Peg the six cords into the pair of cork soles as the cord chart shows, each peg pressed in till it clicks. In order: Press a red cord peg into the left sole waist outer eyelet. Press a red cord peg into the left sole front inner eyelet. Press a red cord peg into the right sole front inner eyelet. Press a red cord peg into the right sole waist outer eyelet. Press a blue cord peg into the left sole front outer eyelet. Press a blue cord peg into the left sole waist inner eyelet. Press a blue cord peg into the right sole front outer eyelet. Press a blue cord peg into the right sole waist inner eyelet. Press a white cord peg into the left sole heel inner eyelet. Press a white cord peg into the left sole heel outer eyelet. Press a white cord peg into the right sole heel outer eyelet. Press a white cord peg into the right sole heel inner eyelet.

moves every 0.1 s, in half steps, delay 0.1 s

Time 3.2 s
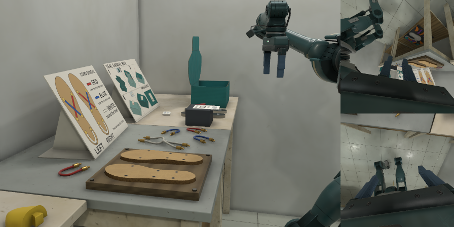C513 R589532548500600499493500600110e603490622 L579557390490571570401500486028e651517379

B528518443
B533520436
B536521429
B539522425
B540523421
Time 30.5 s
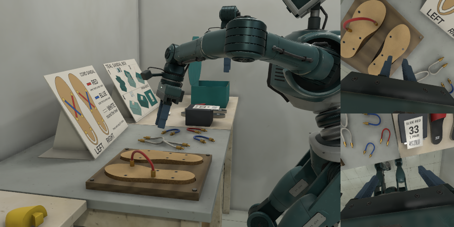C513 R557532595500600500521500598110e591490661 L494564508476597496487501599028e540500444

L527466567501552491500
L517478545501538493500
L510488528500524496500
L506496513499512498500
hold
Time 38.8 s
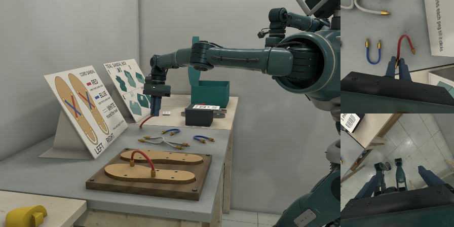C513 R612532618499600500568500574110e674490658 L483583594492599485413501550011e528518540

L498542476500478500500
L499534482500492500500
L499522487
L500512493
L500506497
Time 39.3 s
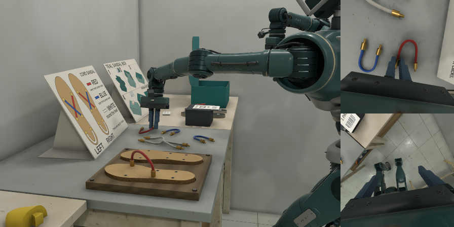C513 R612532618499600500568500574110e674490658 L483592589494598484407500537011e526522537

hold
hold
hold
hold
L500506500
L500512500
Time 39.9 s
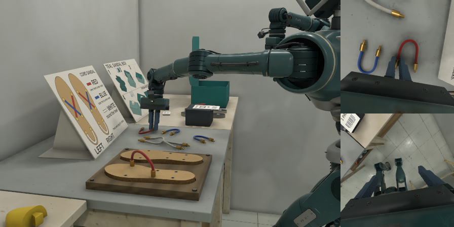C513 R612532618499600500568500574110e674490658 L483593589494598484407500537011e526522537

L500512500
L500508500
hold
hold
L501502498
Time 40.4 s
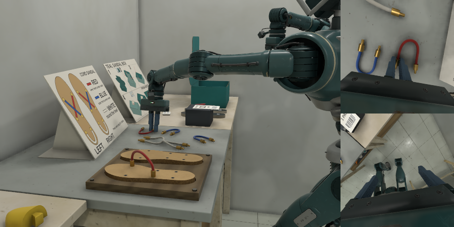C513 R612532618499600500568500574110e674490658 L483594589493598484407500537011e527523537

L501500498500500500513
hold
L500498500
hold
L500500500501500498500
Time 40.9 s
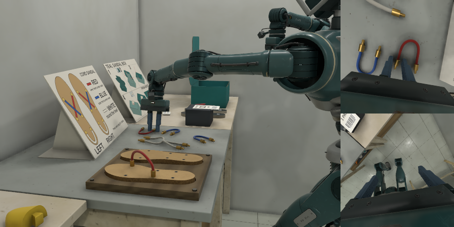C513 R612532618499600500568500574110e674490658 L483594589493598484407500537024e526522536

L500500500507500498500
L500500500514500495500
L502500501525500489500
L502500501533500485500
L500498503540500482500
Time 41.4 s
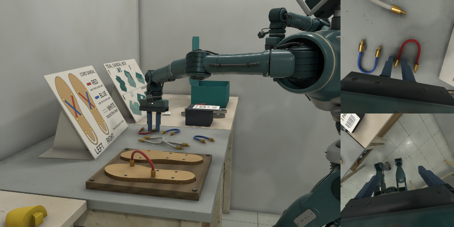C513 R612532618499600500568500574110e674490658 L483594589500600500407500537024e522522527

L502496504543500482500
L500496503546500481500
L502496501546500481500
L502494501546500481500
L500494503544500480500
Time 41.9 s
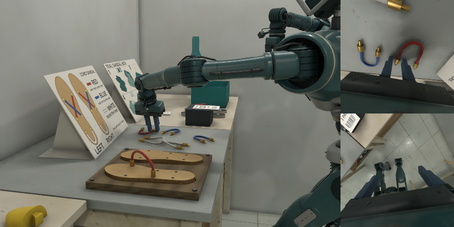C513 R612532618499600500568501574110e675490658 L483593590516590540407500538024e519528509

L500494500543500482500
L498496499540500482500
L498496499529500487500
L498498499519500491500
L500498500510500497500
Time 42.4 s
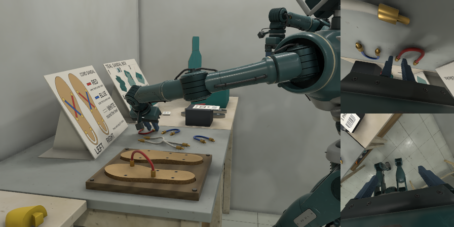C513 R612532618499600500568500574110e675490658 L483592590526572564407500537024e520536501

hold
hold
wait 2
L502504501500506500500
L500506500500510500500
L500508500500512500500
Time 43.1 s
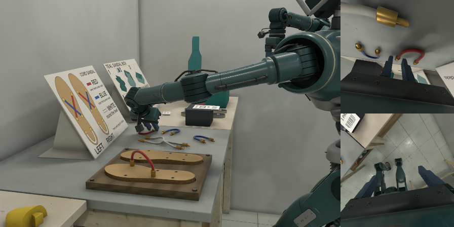C513 R612532618499600500568500574110e674490658 L483593590528571565408500540024e520537503

L498506499500510500500
hold
L500502500500502500500
hold
L501502498500500500476
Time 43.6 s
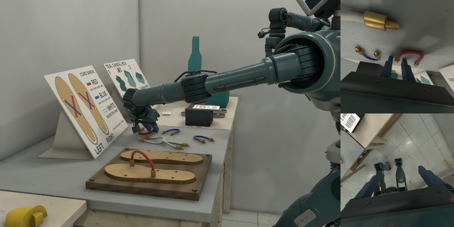C513 R612532618499600500568500574110e674490658 L483593590532571563411500545024e520537506

hold
hold
hold
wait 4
L499496502
L500486500
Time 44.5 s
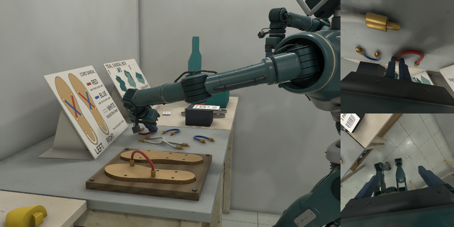C513 R612532618499600500568500574110e674490658 L483593589532571563411500545011e520537505

L501470496
L498460489499496502500e493472472
L497454480493484502500
L499450474489472505500
L501452468484456505500
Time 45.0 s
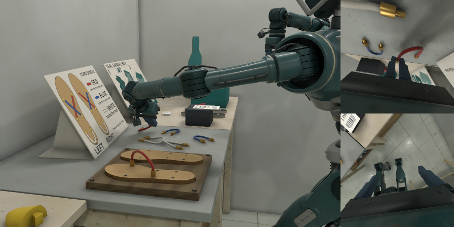C513 R612532618499600500568500574110e674490658 L483584587526573563407500538011e519530495

L502454467479442505500
L502456467476436502500
L502456464476434499500
L498458462475434497500
L499460457475432494500
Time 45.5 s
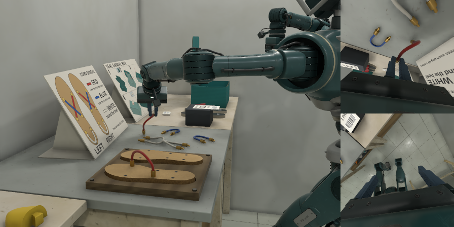C513 R612532618499600500568500574110e674490658 L483572577493585552401500486011e521517481

L499464454477434491500e504464495
L498468452478434489500e501466506
L498474452478434486500
L499478450480434483500
L500482446481432481500
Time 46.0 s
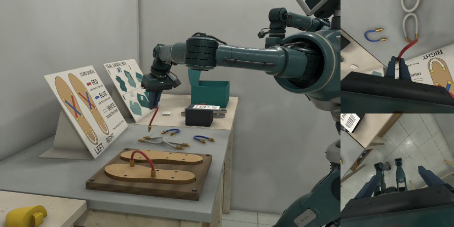C513 R612532618499600500568500574110e674490658 L483564565478595524426500433011e521509481

L500484443484434481500
L499488444487434478500
L499492444491434476500
L501498444493436475500
L500500443495436476500e506498482
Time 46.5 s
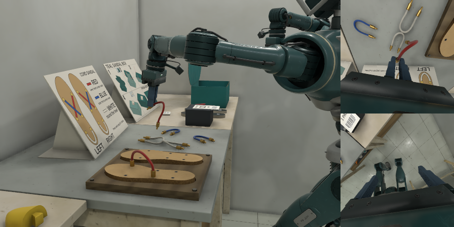C513 R612532618499600500568500574110e674490658 L483560550490599503478501403011e522508480

L500500443498434476500e508500476
L500498443501434476500e508506471
L498500442505434476500e510508465
L499500444508436476500
L500500443509436477500
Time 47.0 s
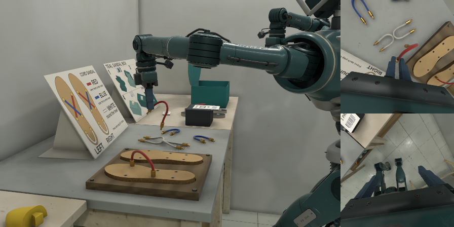C513 R612532618499600500568500574110e674490658 L483560535511599505537501407011e524509472

L500500443513436479500
L500502443516436482500
L500502443517434483500
L501502444519436484500
L501502444519436487500
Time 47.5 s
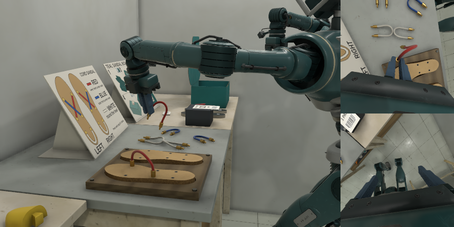C513 R612532618499600500568500574110e674490658 L483560520519594528583500444011e533515456

L500504443521436491500
L500504443525434493500
L500506443525434496500
L499506444524434498500
L500508446524436501500e589542443
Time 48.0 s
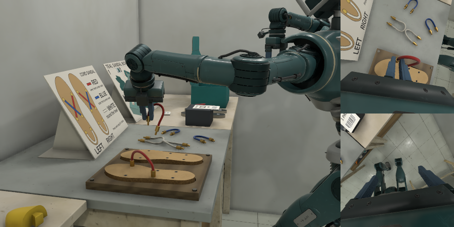C513 R612532618499600500568500574110e674490658 L483562505500584554600500500011e552523438

L501512448524438505500
L499516454522442507500
L500520460518450506500
L500524473511466505500
L501528481505482504500
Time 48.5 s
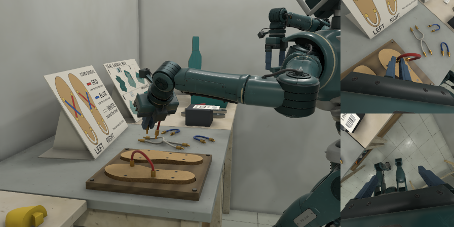C513 R612532618499600500568500574110e674490658 L483566492466572560587500550011e572531429

L499524492
L498520496e503506500
L500514500e499508502
L500508500
L500504500
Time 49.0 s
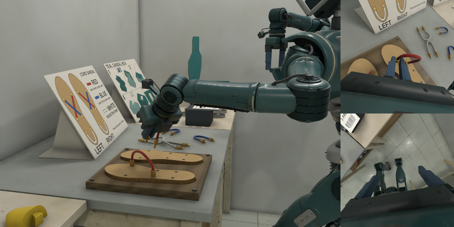C513 R612532618499600500568500574110e674490658 L483571491462571560584500554011e573532428

hold
hold
hold
hold
hold
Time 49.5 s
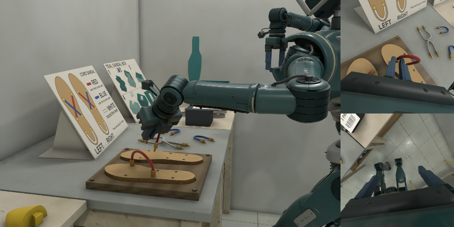C513 R612532618499600500568500574110e674490658 L483571490462571560584500554011e573532428

hold
L502500501
hold
hold
hold
L496500499
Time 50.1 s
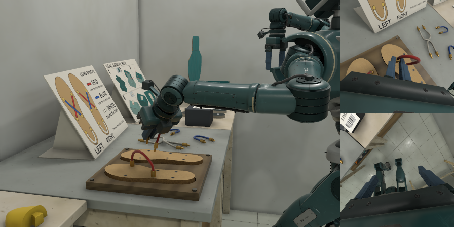C513 R612532618499600500568500574110e674490658 L483571491462571560584500554011e573532428

L490500500
L488500503
L489504502
L493518500
L497532500
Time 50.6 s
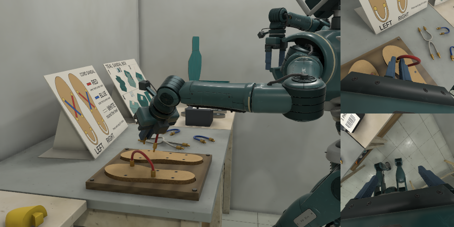C513 R612532618499600500568500574110e674490658 L481573491462571559584500554011e571532429

L499536502
L500530500
L500516500
L500506500
hold
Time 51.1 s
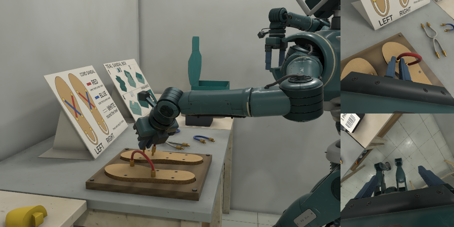C513 R612532618499600500568500574110e674490658 L480579491462571559584500554011e571532429

hold
hold
L490504493e495508504
L482508487
L485510489
L495510496
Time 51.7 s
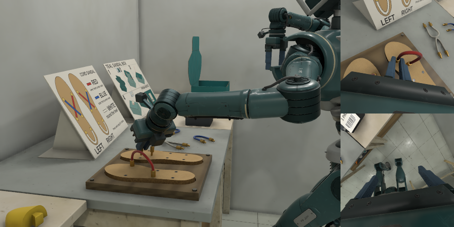C513 R612532618499600500568500574110e674490658 L478580489462571559584500554011e569533430

L500510500
L500512500
L500512500
L500510500
hold
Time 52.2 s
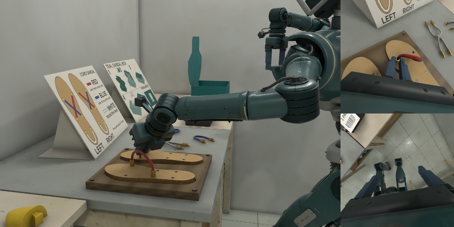C513 R612532618499600500568501574110e674490658 L478582489462571560584500554011e569533430

hold
hold
L500514500
L500520500
L500524500497500498500
L501530498
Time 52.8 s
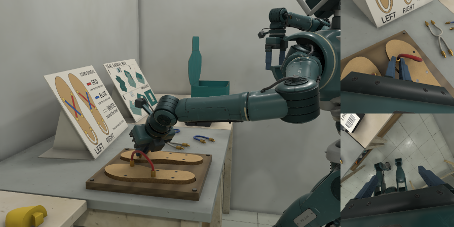C513 R612532618499600500568501574110e674490658 L478583489461570560584501554011e569533430

L501534498495500494500
L502540497
hold
L504530498
L504526498494500495500
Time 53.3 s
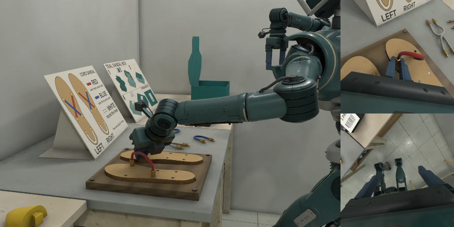C513 R612532618499600500568501574110e674490658 L478585489461570560584500554011e568533430

hold
hold
L502514497e496502502
L502504497495500494510e500502500
L502502497496500495506e497498500
